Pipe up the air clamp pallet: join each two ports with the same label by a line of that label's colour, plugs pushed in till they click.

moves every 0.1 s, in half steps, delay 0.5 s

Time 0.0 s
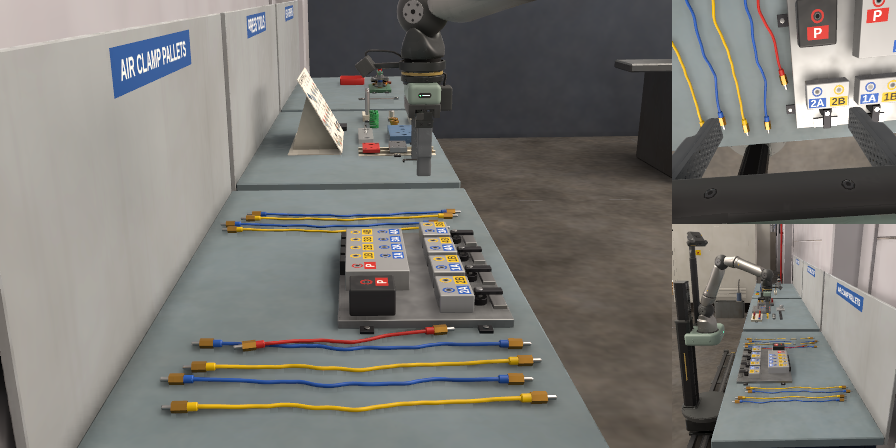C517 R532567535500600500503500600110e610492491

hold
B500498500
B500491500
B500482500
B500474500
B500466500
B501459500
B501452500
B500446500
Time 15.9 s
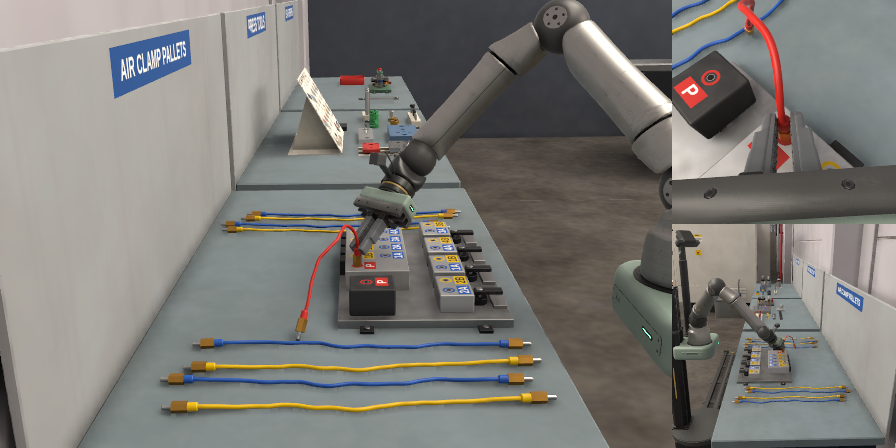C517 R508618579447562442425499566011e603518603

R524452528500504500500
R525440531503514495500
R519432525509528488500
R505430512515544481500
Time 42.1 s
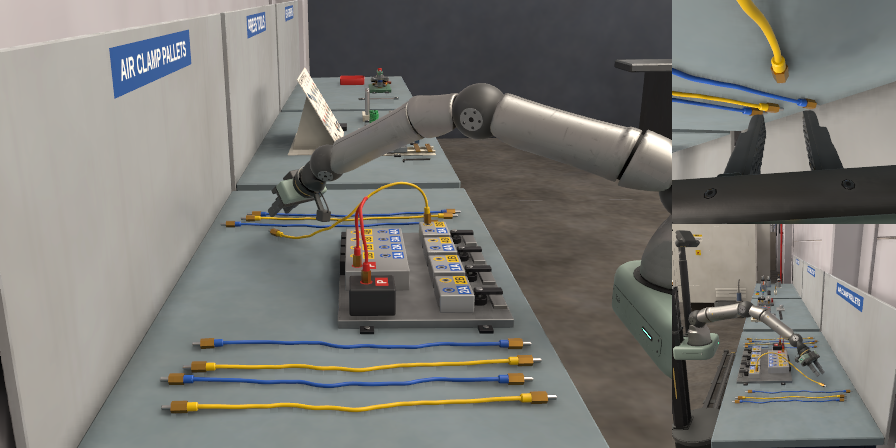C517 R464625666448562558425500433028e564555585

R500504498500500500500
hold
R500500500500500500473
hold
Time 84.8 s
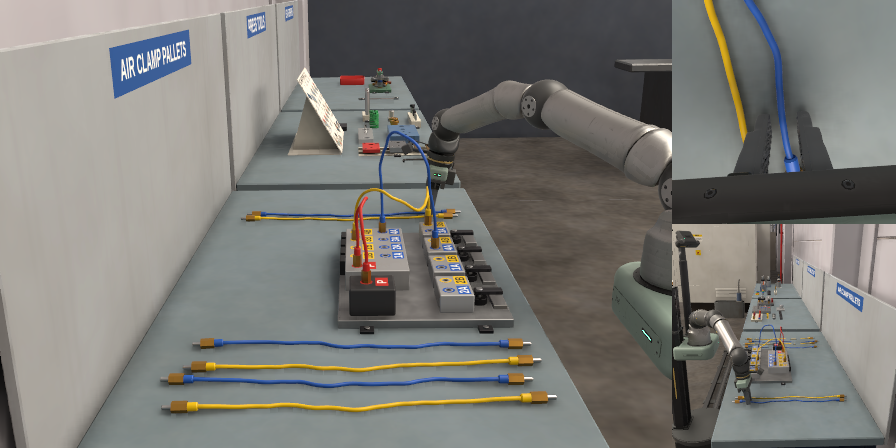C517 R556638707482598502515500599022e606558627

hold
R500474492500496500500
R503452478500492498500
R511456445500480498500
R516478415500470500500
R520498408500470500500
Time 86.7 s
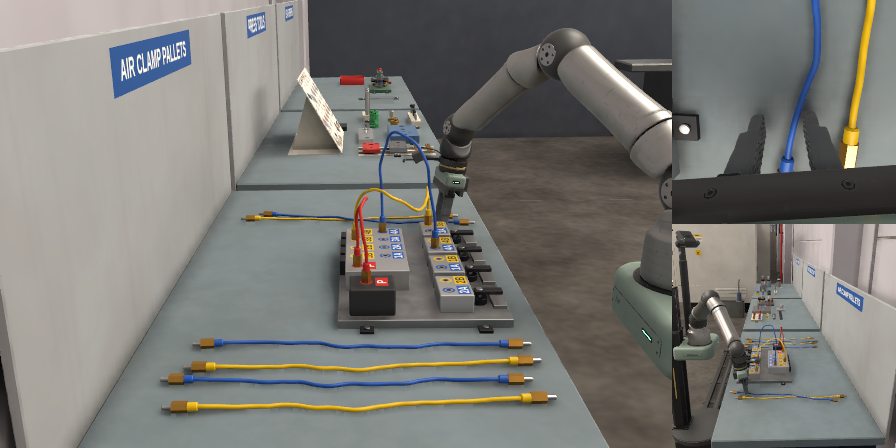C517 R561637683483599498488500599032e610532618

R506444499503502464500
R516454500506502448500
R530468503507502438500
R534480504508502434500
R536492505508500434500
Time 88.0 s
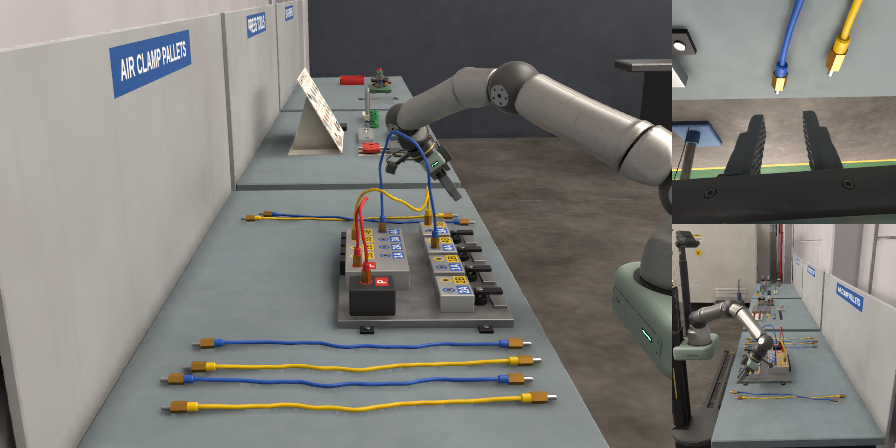C517 R571621684562578507490500599032e583550609

R500522498
R500542498
R500550500
R500544500
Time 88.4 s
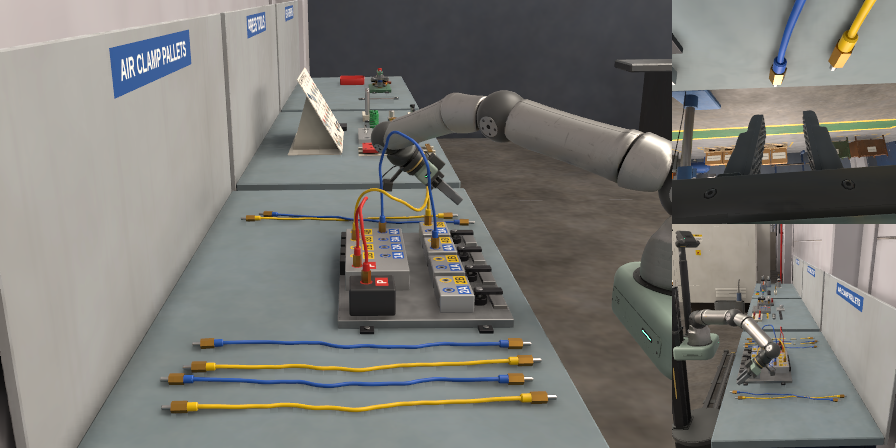C517 R572623684574567507490500600032e580560609

R500538500
R500530500
R500518500
hold
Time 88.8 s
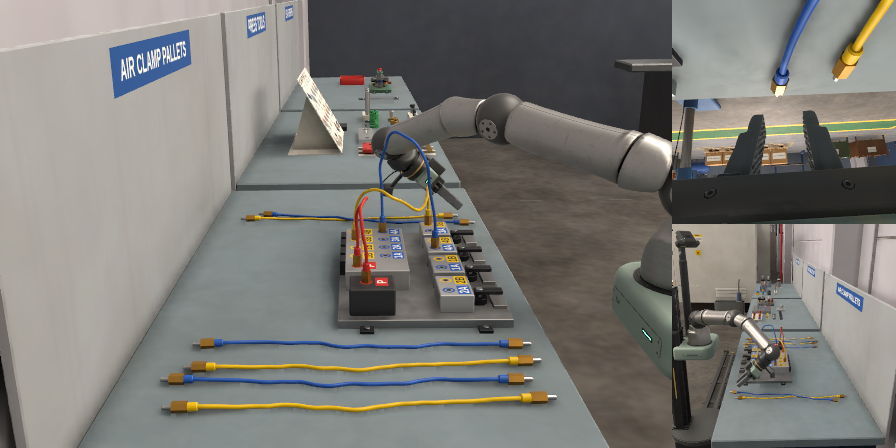C517 R572628684574567507490500600032e580563610

hold
R500500500500500500468
hold
hold
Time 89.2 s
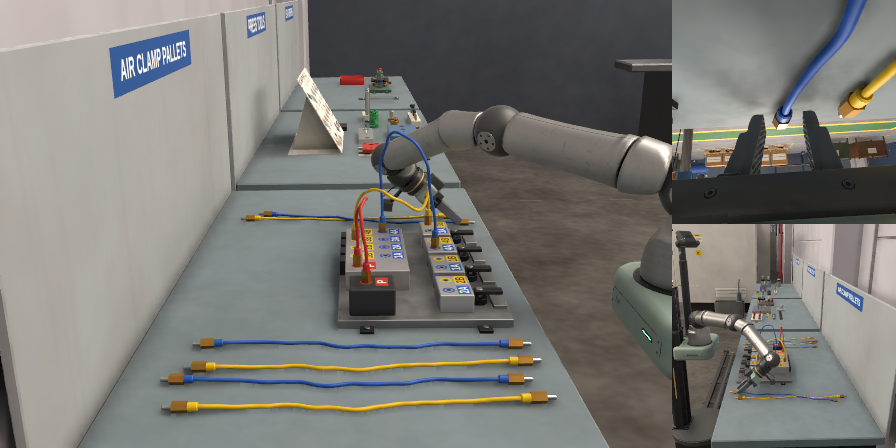C517 R572636684574567507490500600032e579568611

hold
hold
hold
R500474500
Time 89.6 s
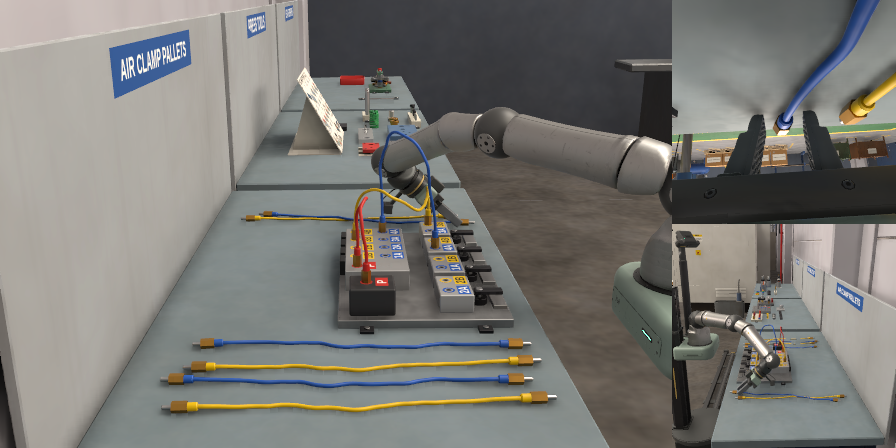C517 R572637684574567507490500600017e579569611

R499446496499500506500
R496428483498502526500e511386472
R496424464497504547500e532338462
R499428444494504558500
R502438433493504562500
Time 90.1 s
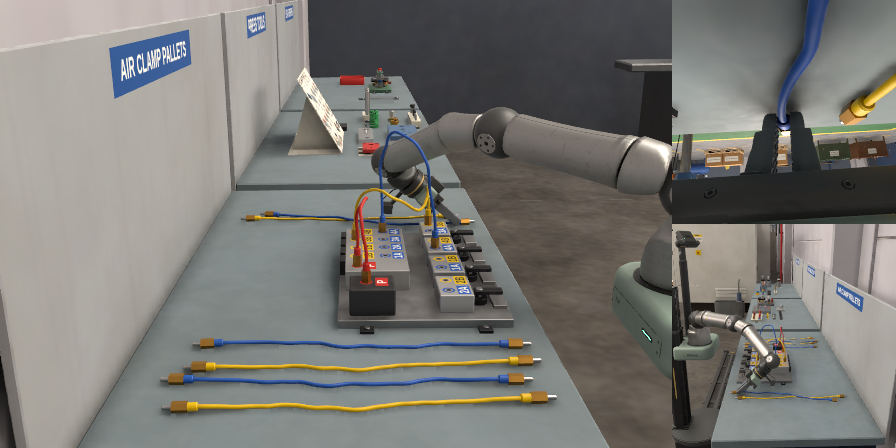C517 R572637684574567507490500600010e579569611

R504448417495504565500
R508454405495502565500
R506464399494502567500
R501474395494504567500
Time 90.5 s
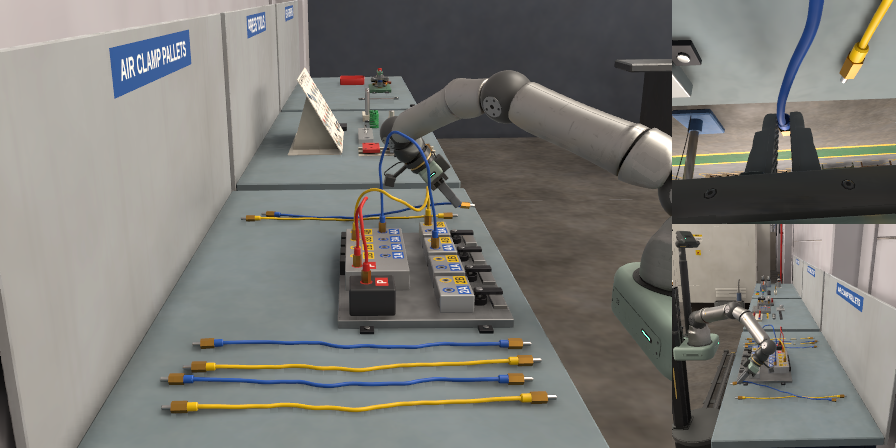C517 R571623680560580506491499600010e582545605

R488482396494504567500
R470488402496504567500
R443496429498506561500
R420500458498506553500
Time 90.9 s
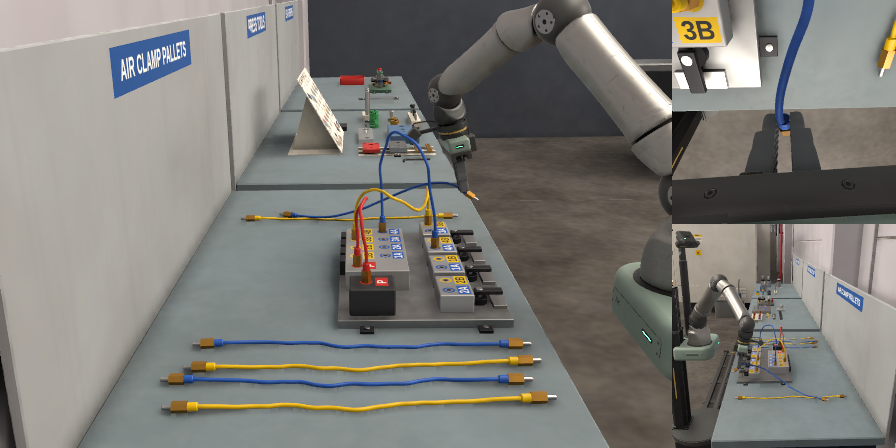C517 R572611662515599502494499600010e604511593

R415512484498506541500
R428522501499504529500
R452532505499502520500
R472536504501500515500
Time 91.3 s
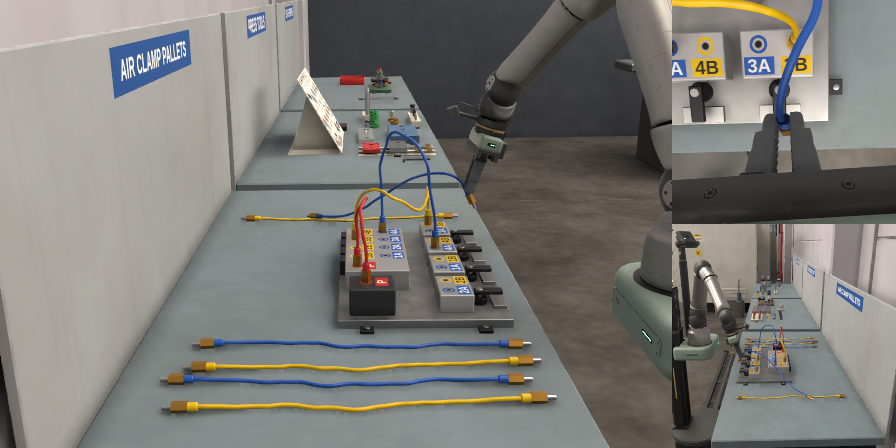C517 R569606640465594500497499600010e627495580

R489524502
R496510499500500502500
hold
hold
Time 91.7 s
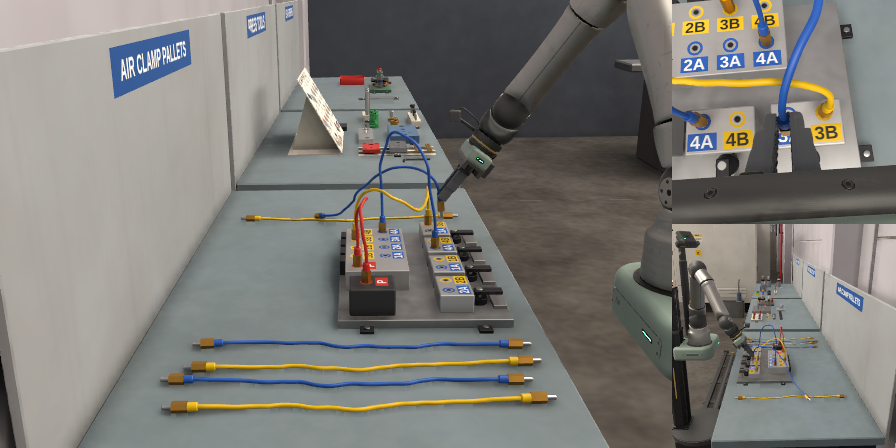C517 R552608634438579502502499600010e631497587

hold
hold
hold
R500504502497500503500
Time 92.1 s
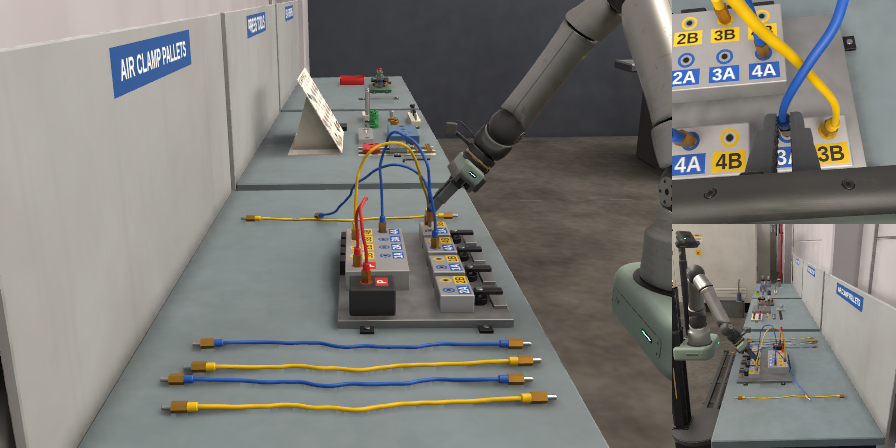C517 R549614635433574502502499600010e633501595

R501510504497500505500
R501514502497500503500
R500514498
R500514500
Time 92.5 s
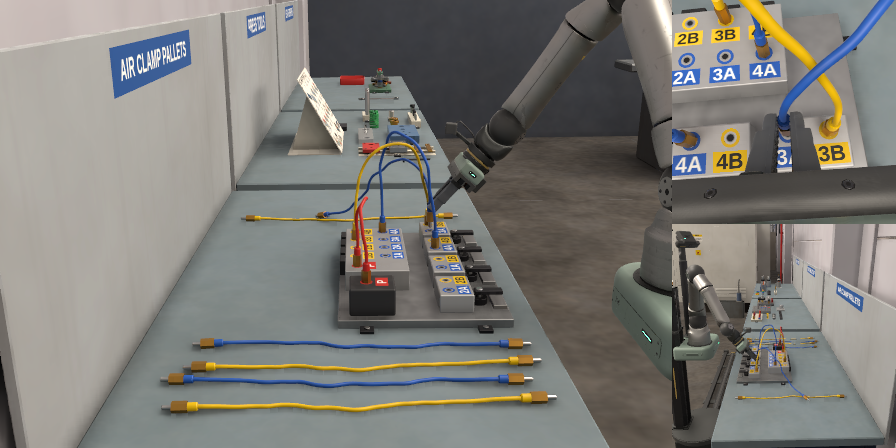C517 R549614635433574502503500600010e633501595

R500514502
R500516500
R498520500
R498522500
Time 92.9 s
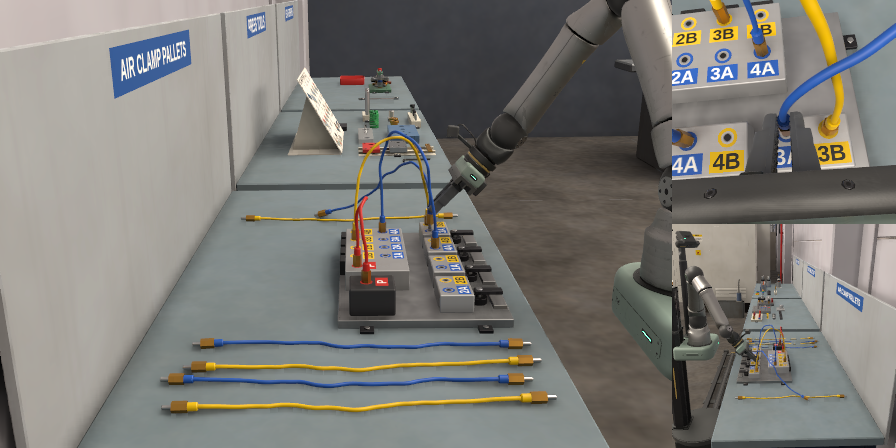C517 R549616635431573500503502600010e634503598

R498522500
R498526500
R498530500
R498530500
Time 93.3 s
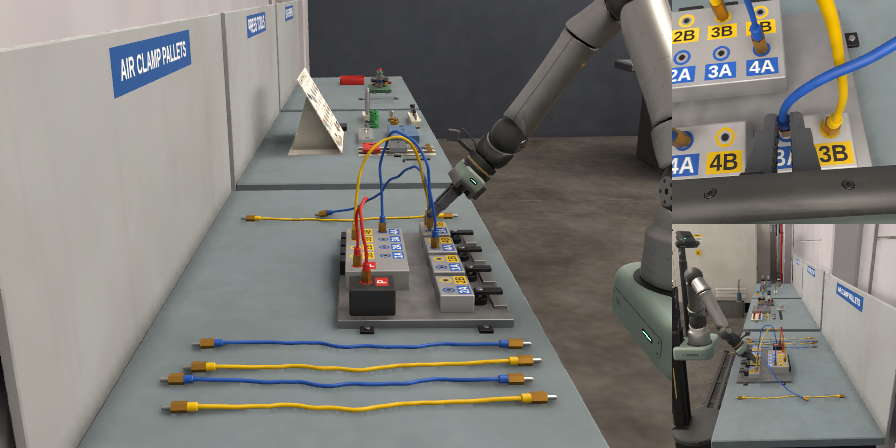C517 R549617635431572501503502600010e634505600

R496532499
R496532501
hold
hold
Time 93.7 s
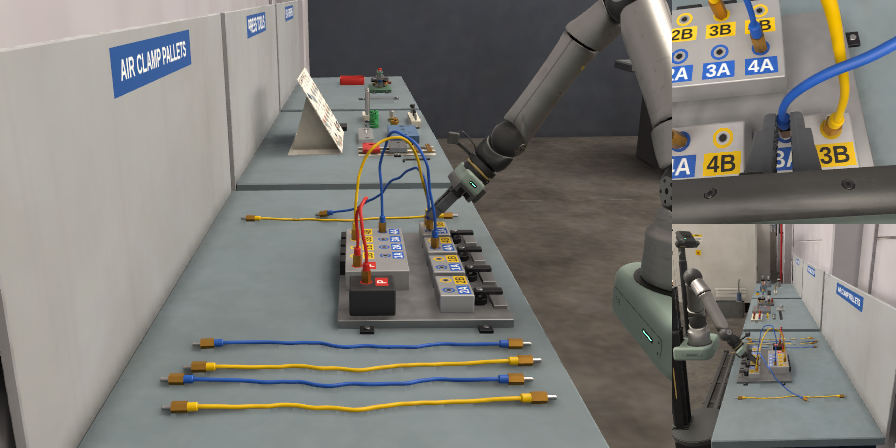C517 R548619635430571501502502600011e635506602

R494516501
R494504501499502494512
R494502501
hold
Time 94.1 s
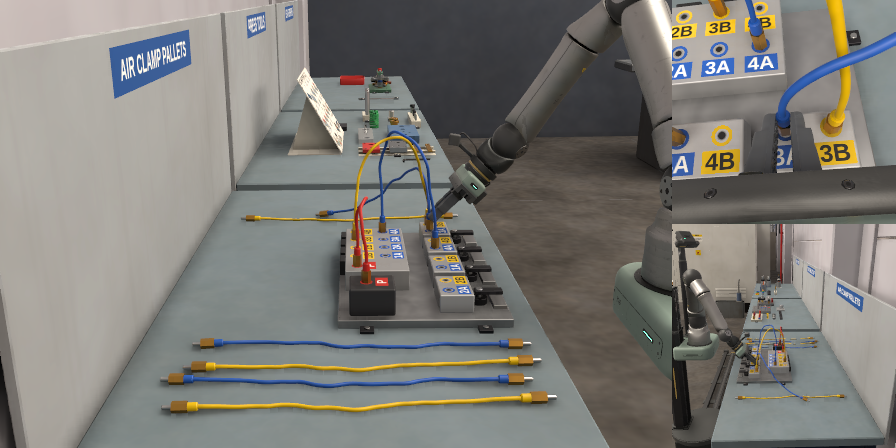C517 R549619635429571500502502600011e635507603

hold
R500498500
R498494500
R496490499
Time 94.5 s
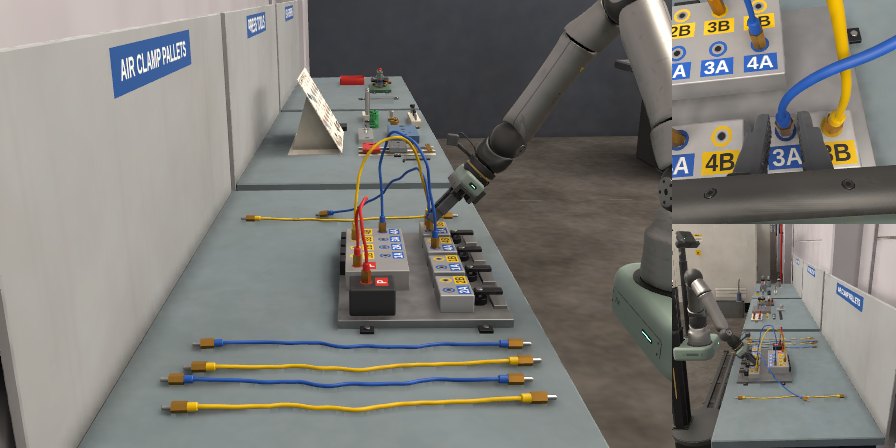C517 R548620635431572501503502600023e634506602

R494492499
R494494501
hold
hold
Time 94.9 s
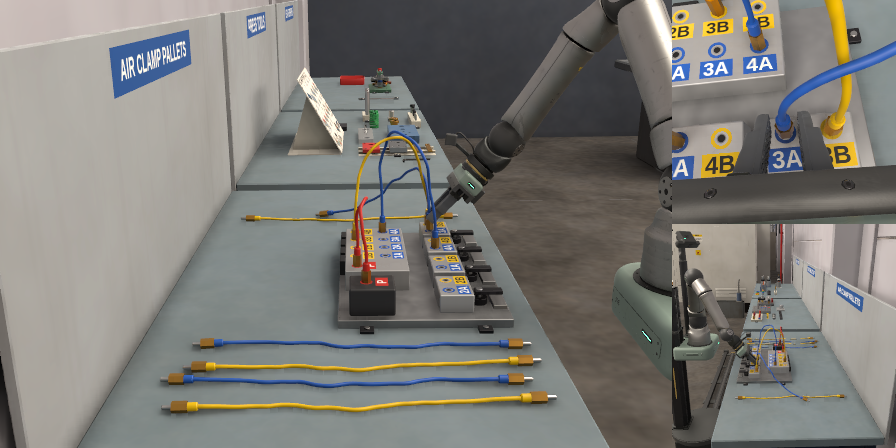C517 R548619635431573501503502600023e634506601

hold
R500500500500500500477
hold
hold
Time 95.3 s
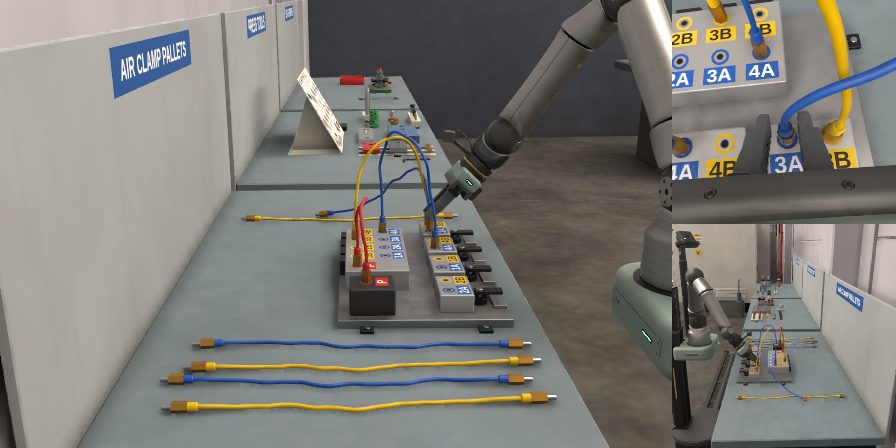C517 R547618635431573501503502600023e633505600

hold
R498504500
R498508500
R498514500
R498520500
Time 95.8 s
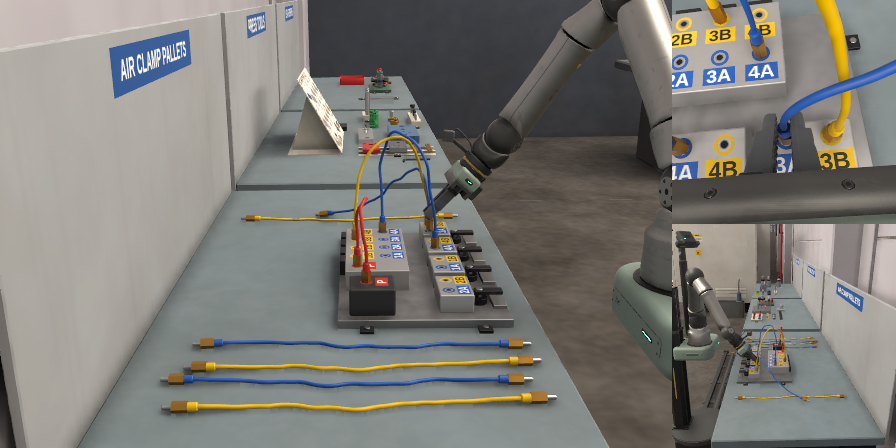C517 R547618635431573501503502600011e633505600

R496524499
R496530499
R496534501
R496536501
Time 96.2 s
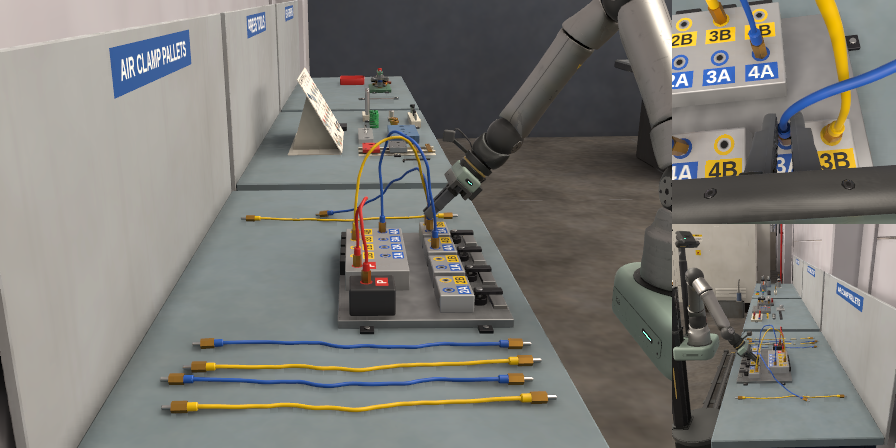C517 R547618635431572501503502600010e633505600

R496538501
hold
hold
R498540500
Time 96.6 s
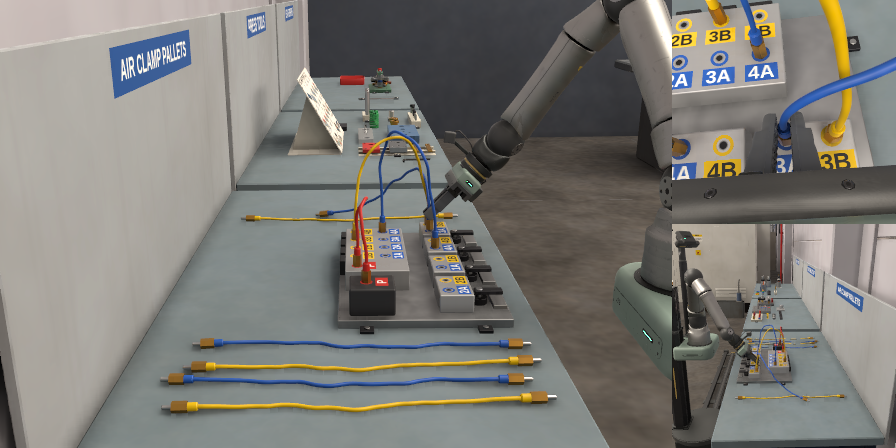C517 R547618635430571501503501600011e634506602

hold
R499542498
hold
hold
hold
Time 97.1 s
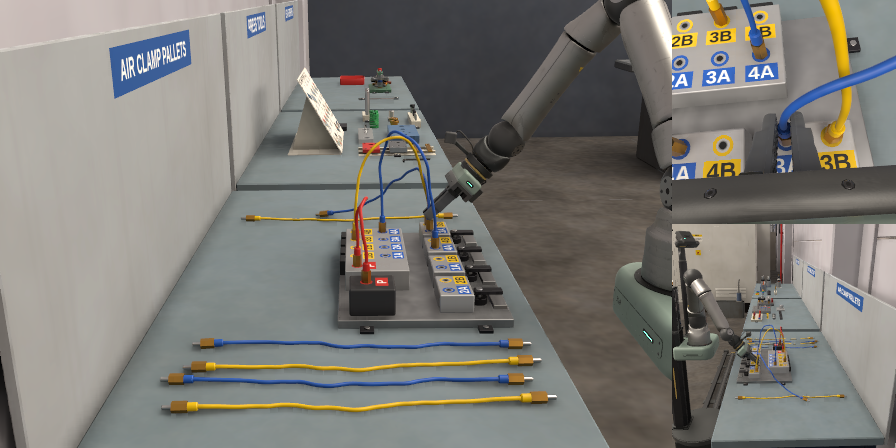C517 R547618635429571501503501600011e634507602

hold
R498524500
R498516500
R498506500
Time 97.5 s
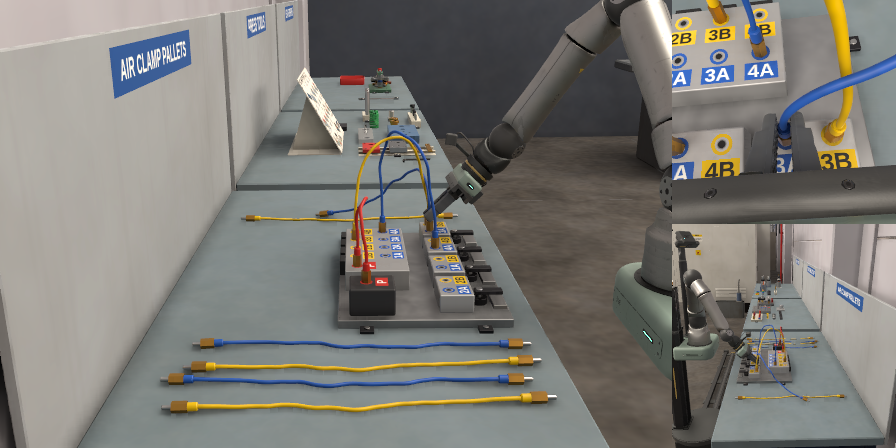C517 R547619635429571501503501600011e635507603

R498498500
R498496500
hold
R498494500
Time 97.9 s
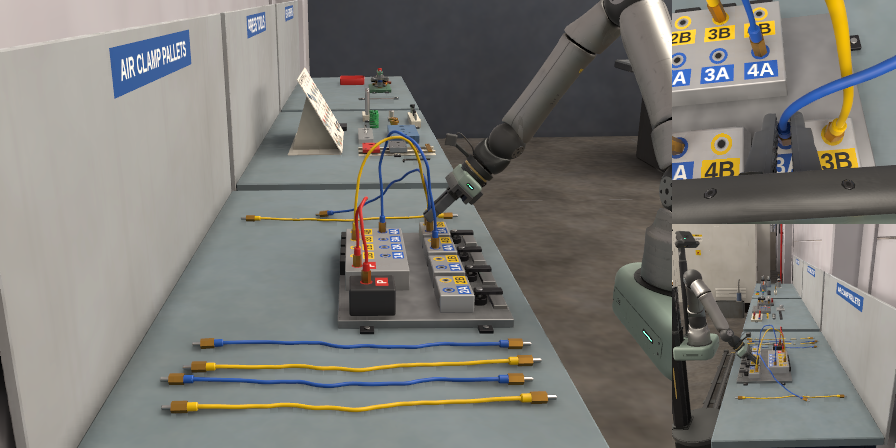C517 R547619635430571501503501600011e634507603

hold
R500500500500500500500
hold
hold
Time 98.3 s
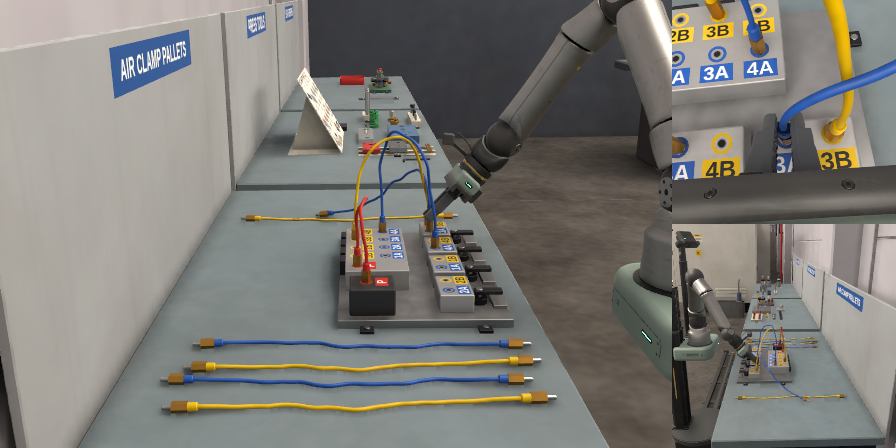C517 R547619635432573501503502600010e633506601

hold
R500500500500500500521
hold
hold
hold
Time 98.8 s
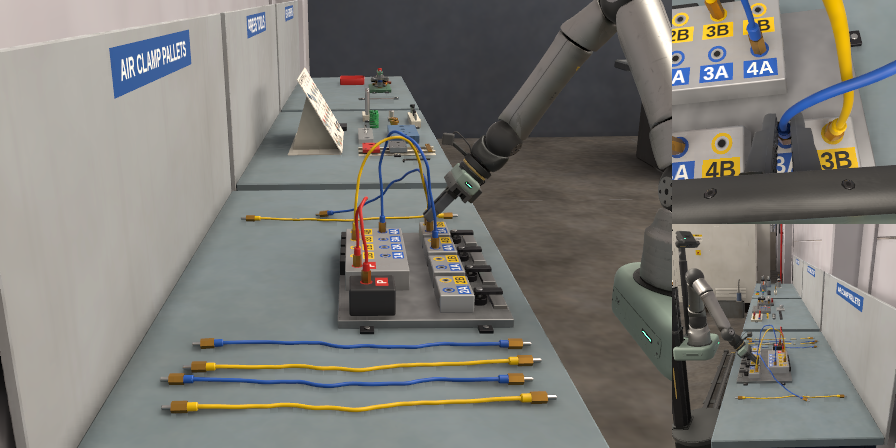C517 R547619635432573501503502600010e632506601

R500500500
R515482499
R533462498
R551450500499506496500
R560448506498514489500
R559456512497526479500
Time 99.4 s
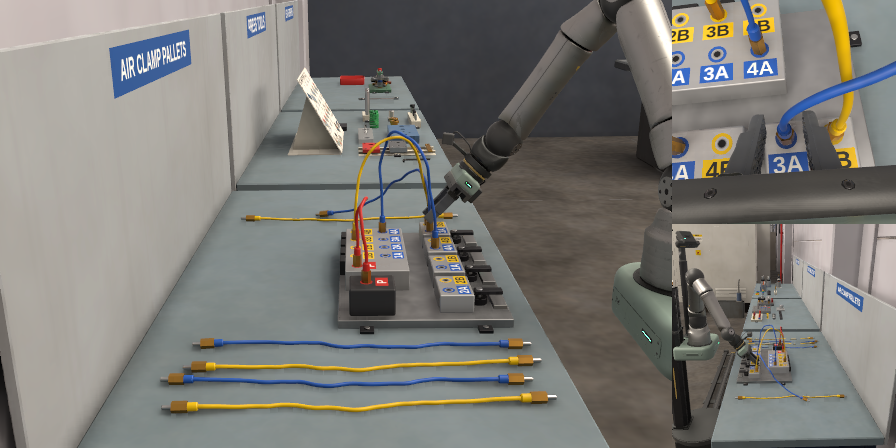C517 R547619635432573501503502600031e632506601

R555466519495538470500
R543472525493546468500
R527476531491552471500
R514480536490554475500
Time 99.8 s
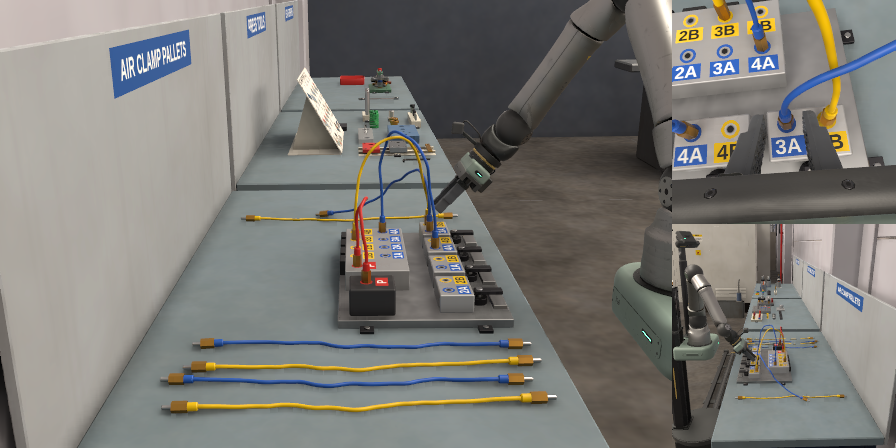C517 R553612635433574502505502600031e635500593

R505482538487558478500
R500484541484562480500
R494488544482564479500
R487488546481566483500
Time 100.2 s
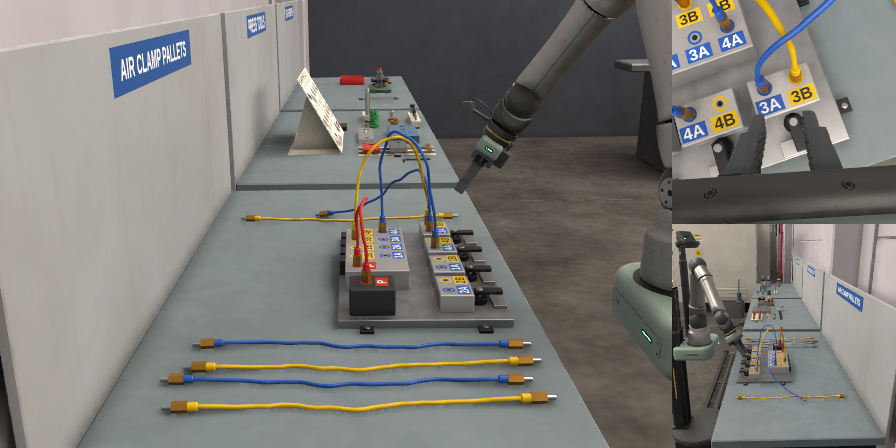C517 R565604639451586515531502595031e632492575

R481490547479566487500
R479494546478566489500
R474496547477568492500
R470498546476566496500
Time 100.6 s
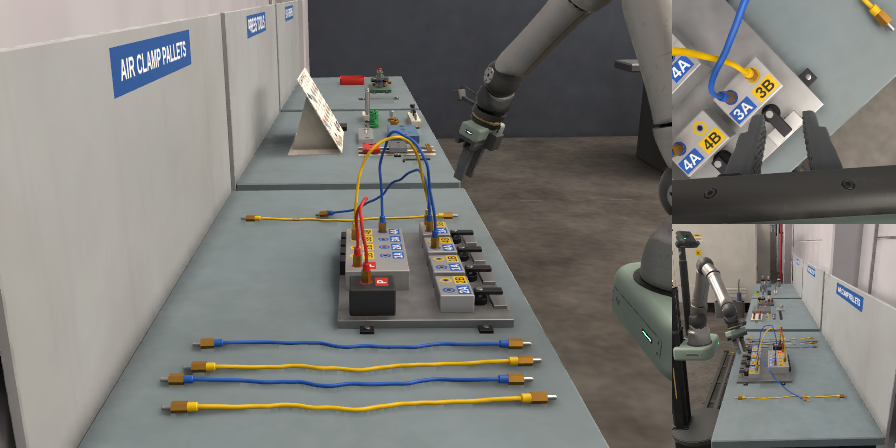C517 R567599647475594521569502572031e622493571

R468500548477566501500
R464502549477566503500
R460504548476566507500
R456508547477566509500
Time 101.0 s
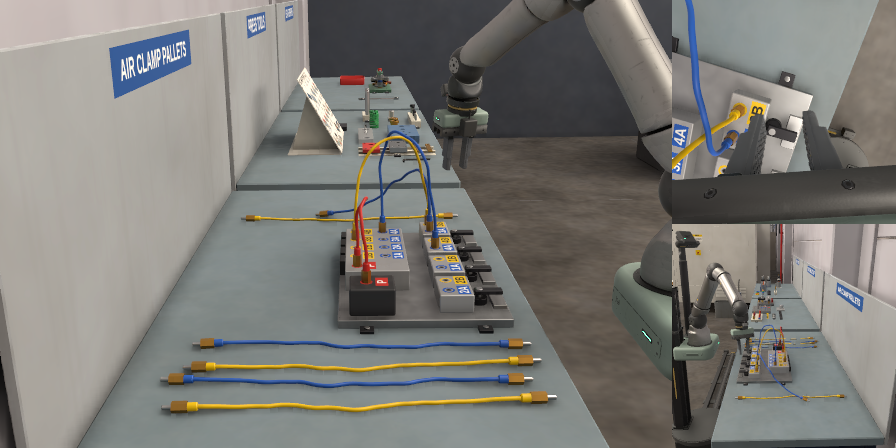C517 R564597658495599513596501529031e606501578

R452510546481566512500
R448512545482564516500
R444514546481564520500
R439516547482564522500
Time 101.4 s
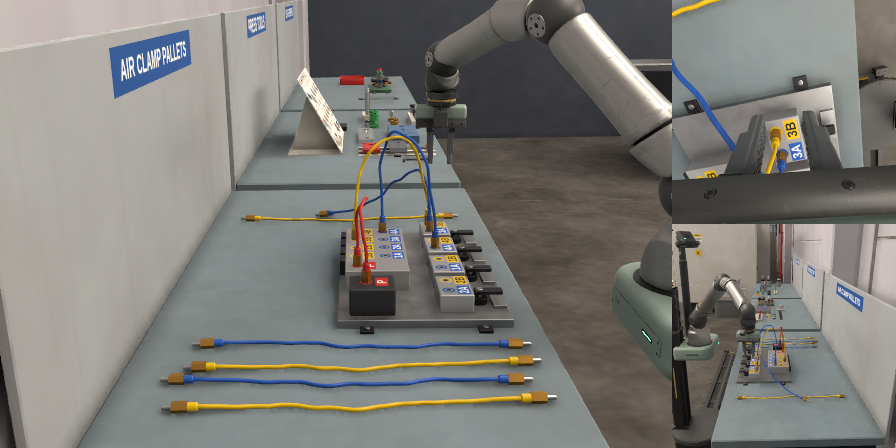C517 R556596668499600495598500478031e596516592

R432522545486564525500
R426526544490566526500
R417530544493566529500
R409536544496564532500
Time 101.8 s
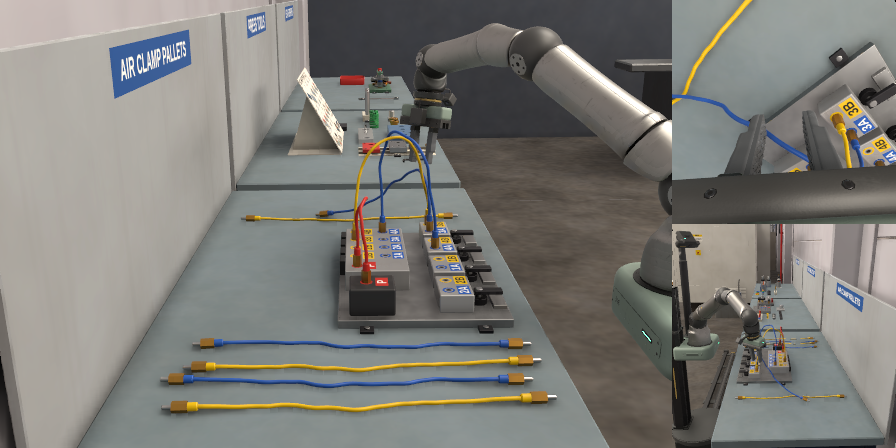C517 R546599678485597483575500434031e593533607

R405540543498560533500
R400544540502556533500
R400546538507552532500
R405546535509546529500
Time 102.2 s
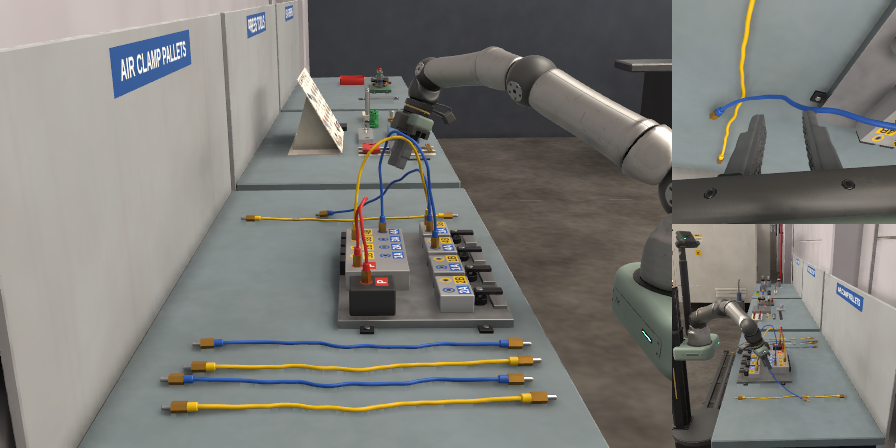C517 R531603688460590485534500406031e595545616

R424538527511538523500
R444526519508528518500
R469512511506516510500
hold
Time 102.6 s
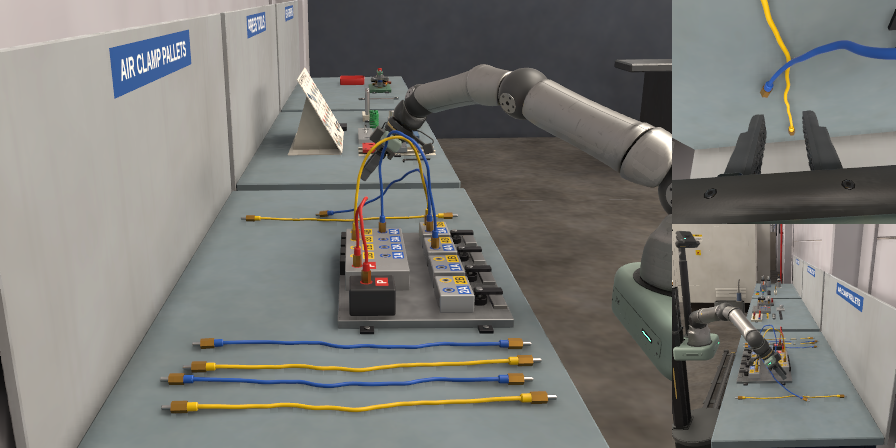C517 R511612697437578507489499401031e590551615

hold
R500500500
R500504500500500500497
R500520500501500502500
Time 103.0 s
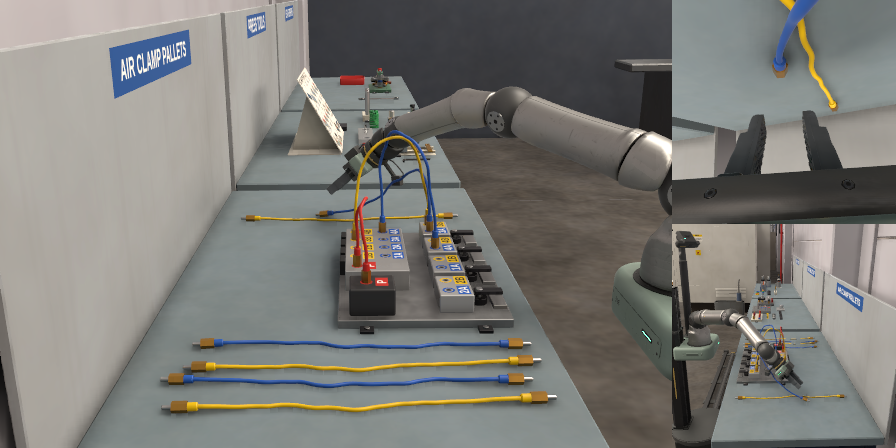C517 R494621703430565529461500408031e584560613

R498540500
R499550498
R499548498500500502497
R500542500
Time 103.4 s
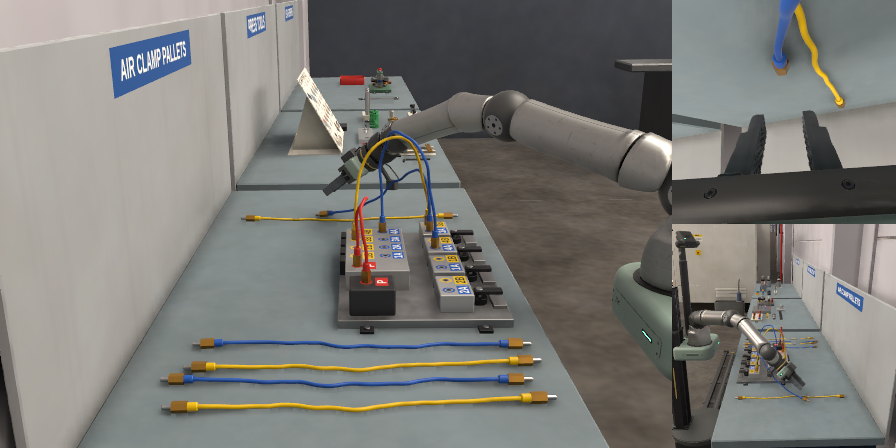C517 R493621704430564532459500409031e583561613

R502534500
R500518500
hold
hold
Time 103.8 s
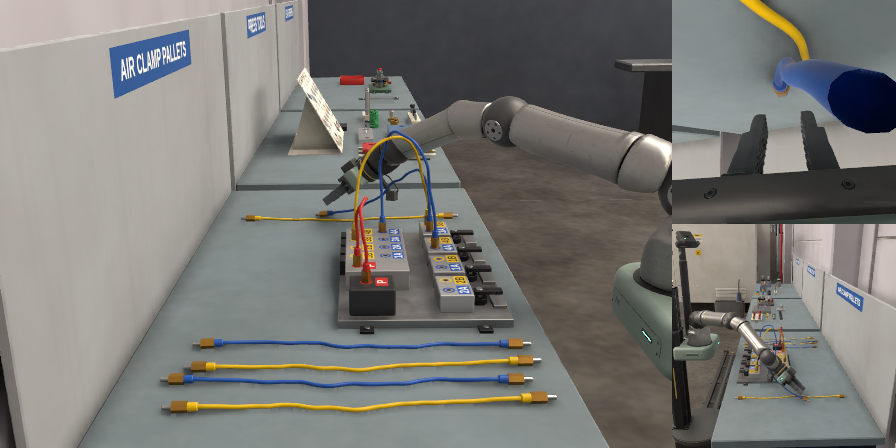C517 R492629704429563532459501409028e584564614

R500500500500500500475
R500500500
hold
hold
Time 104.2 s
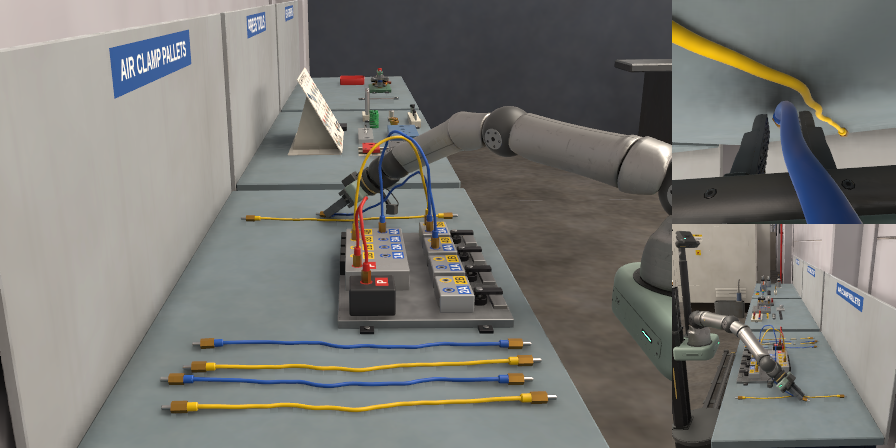C517 R492636703429562532459500409025e584569615

hold
hold
R500472498
R502444492500498498500
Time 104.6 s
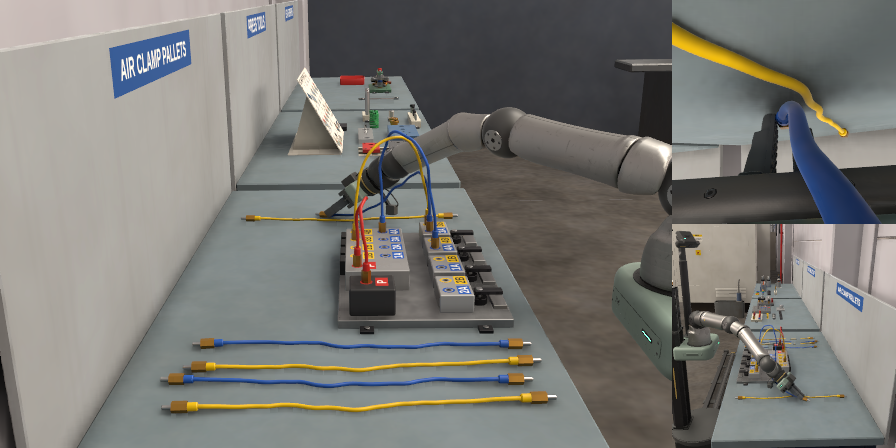C517 R492636703429562532459500409011e584569615

R507422471498492493500
R510416451496486491500
R513406439497484489500
R514408433495484486500
R513408431495482486500
R513410429495480486500e502430451
